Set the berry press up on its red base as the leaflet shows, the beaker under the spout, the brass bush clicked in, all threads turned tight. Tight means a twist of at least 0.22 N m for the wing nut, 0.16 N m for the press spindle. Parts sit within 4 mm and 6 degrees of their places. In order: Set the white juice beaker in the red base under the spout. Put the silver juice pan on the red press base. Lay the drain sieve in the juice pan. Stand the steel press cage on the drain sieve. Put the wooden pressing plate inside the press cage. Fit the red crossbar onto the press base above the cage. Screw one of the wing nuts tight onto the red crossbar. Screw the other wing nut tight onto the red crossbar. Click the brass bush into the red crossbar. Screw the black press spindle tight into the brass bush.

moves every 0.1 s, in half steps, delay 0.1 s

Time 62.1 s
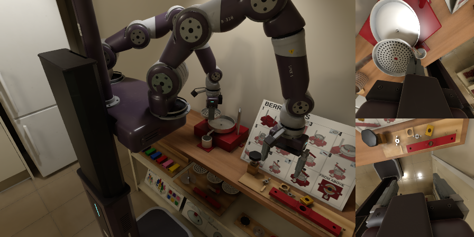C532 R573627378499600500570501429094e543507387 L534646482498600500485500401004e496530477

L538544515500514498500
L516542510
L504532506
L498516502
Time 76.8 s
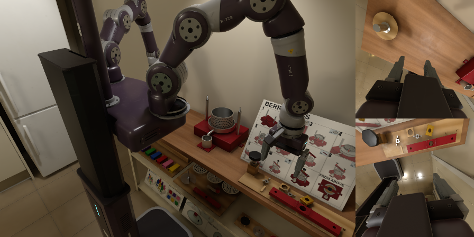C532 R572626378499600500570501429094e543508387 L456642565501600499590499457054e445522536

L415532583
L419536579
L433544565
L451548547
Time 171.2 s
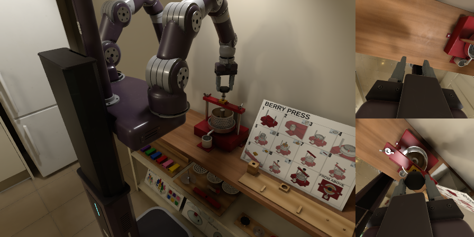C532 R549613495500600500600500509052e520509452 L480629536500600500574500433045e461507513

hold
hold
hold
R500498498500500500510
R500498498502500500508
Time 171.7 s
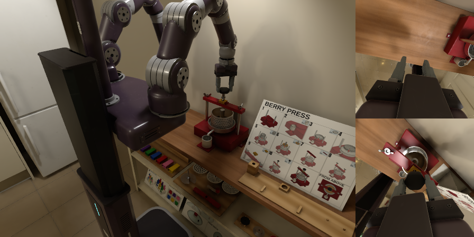C532 R549614495500600500600500509052e520510452 L480629536500600500574500433045e461507514

hold
hold
hold
R498498498500456500500
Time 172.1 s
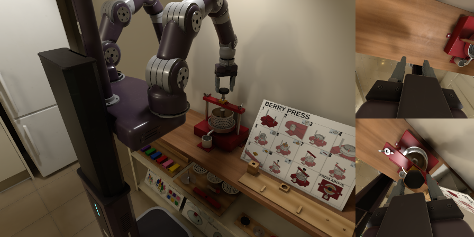C532 R549614495500600501600500508060e520510452 L480629536500600500574500433045e461507514

R498498498500412498500
R498498498500394498500
R498498498500392498500
R500498498500394498500
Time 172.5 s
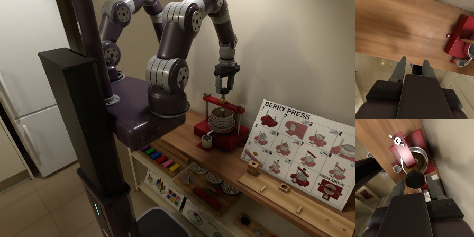C532 R549614495500600500582500557060e520510452 L480629536500600500574500433045e461507514

R500498498500394498500
R498500498500392498500
R498500498500394500500
R500498498500392500500
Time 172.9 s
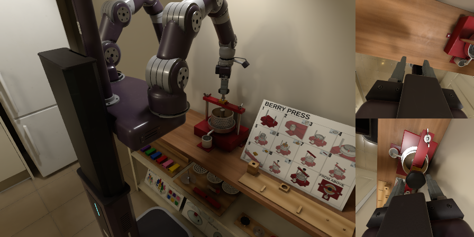C532 R549614495500600500518500598060e520510452 L480629536500600500574500433045e461507514

R500498498500400498500
R498498498502438498500
R498498498502476500500
hold
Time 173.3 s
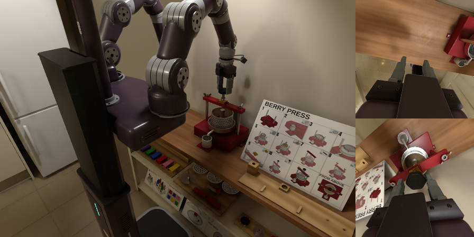C532 R549614495500600500453500588060e520510452 L480629536500600500574500433045e461507514

hold
R498496500500502500497
R498492502
R498492502
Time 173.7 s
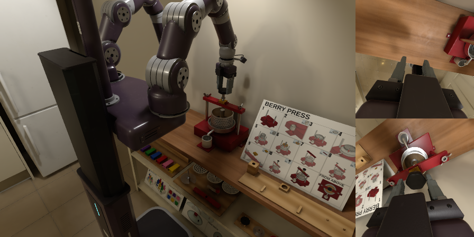C532 R549613495500600501452499588060e520510452 L480629536500600500574500433045e461507514

R498496500500500500496
R498500498
R498502498500508500500
R500502498500550500497
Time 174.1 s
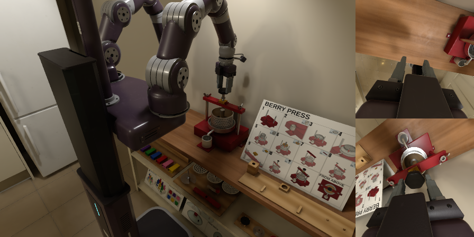C532 R549613496500600501452499588056e520510452 L480629536500600500574500433045e461507514

R500502498500594500500
R498502498500614502497
R498500498500620502500
R498500498500620502500
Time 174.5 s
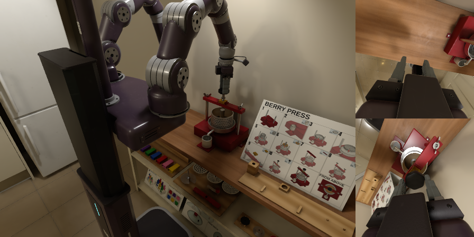C532 R549613496500600500507500600052e520510453 L480629536500600500574500433045e461507514

R498502498500620502496
R498502498500620502509
R498502498500620502500
R498502498500618502500
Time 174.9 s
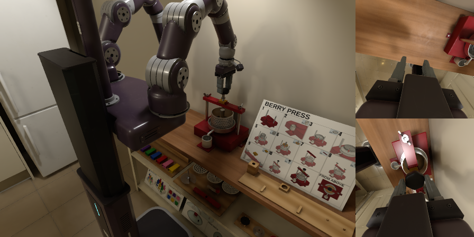C532 R549614496500600501582500557052e520510453 L480629536500600500574500433045e461507514

R498502498500620502500
R498502498500620502500
R498502498500620502500
R498502498500618502500
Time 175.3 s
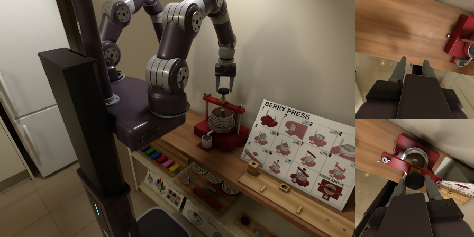C532 R549614496500600501596500473052e520510453 L480629536500600500574500433045e461507514

R498502498500620502500
R498502498500620502500
R498502498500620502500
R498502498502620502500
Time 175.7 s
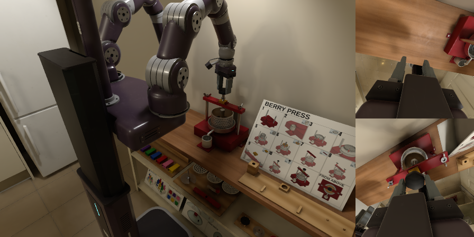C532 R549614496500600500540500408052e520510453 L480629536500600500574500433045e461507514

R498502498502618502500
R500502498500618502500
R500502498500620502500
R498502498500620500500
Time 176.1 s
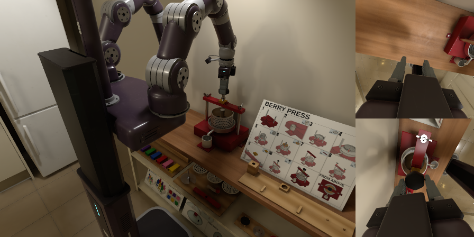C532 R549614496499600500454500411052e521511453 L480629536500600500574500433045e461507514

R498502498500620500500
R498502498500620502500
R498504498500612502500
R498502498500570500500
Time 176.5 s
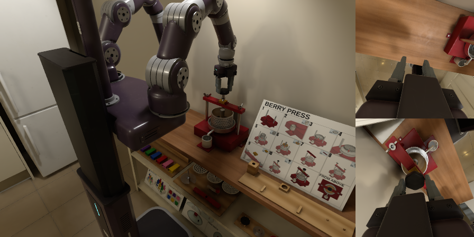C532 R549614496500600500402500480052e520511453 L480629536500600500574500433045e461507514

R498502498500526500510
R498502498500504500508
R500500498500492500500
R500496498500450500500
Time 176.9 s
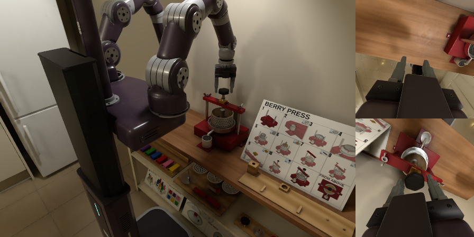C532 R548615496500600500401500511060e521511453 L480629536500600500574500433045e461507514

R500496498500406498500
R498496498502384498500
R498496498500380500500
R500498498500380500500
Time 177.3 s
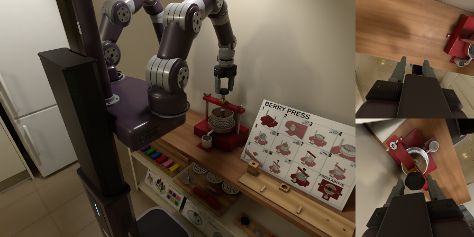C532 R549615496500600501411500455060e520511453 L480629536500600500574500433045e461507513

R500498498500380498500
R500498498500380498500
R498496498500382498500
R498498498500382500500
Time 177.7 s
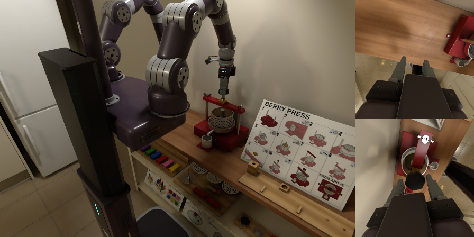C532 R549615496500600500479500402060e520511453 L480629536500600500574500433045e461507514

R498498496500380500500
R500498496500380498500
R500496498500380498500
R498496498500380498500
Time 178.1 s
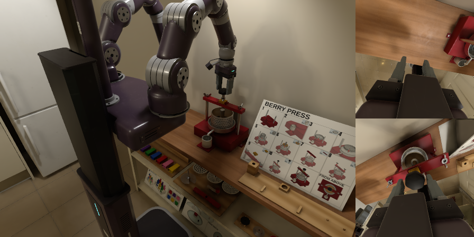C532 R549614496500600501562500421060e520510453 L480629536500600500574500433045e461507514

R498498498500380500500
R498498498500382498500
R500498498500380498500
R500496498500380498500
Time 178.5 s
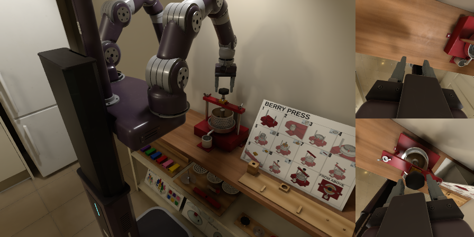C532 R549614496500600501600500498060e520510453 L480629536500600500574500433045e461507514

R500496498500380498500
R498498498500382498500
R498498498500380498500
R498498498500380498500
